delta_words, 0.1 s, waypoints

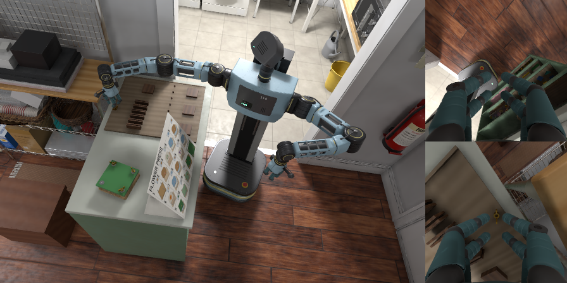R -448 1249 1076, 0 100 0, -75 0 67, 20, tips 19 -18 131, 19 18 131, -19 18 131, -19 -18 131. L 408 1204 635, 0 100 1, -80 1 -60, 15, tips 18 15 131, 19 -16 131, -19 -15 131, -19 16 131. Base. Camera 2142, 8 83 56, 100 -9 0

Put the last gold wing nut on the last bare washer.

R right 9 down 9 away 1 cw 20 open 1t500500500i500500500m500500500r500500500 L right 0 tipaway 0 open 1t500500500m500500500r500500500 B500500500
